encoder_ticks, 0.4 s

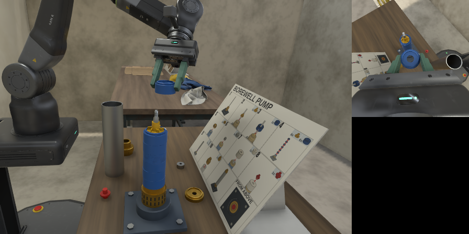R joints 13 33 82 -39 80 -62, 483 -295 1020, -31 -56 -77, -88 48 0, 50. Torso joints 387. Base. Camera 406 -839 1129, 18 92 -33, 98 -17 6
2200,2428,2981,1605,2957,1338,50,387,0,0,2048

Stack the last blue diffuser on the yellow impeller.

2312,2465,2906,1602,2978,1309,40,387,0,0,2048
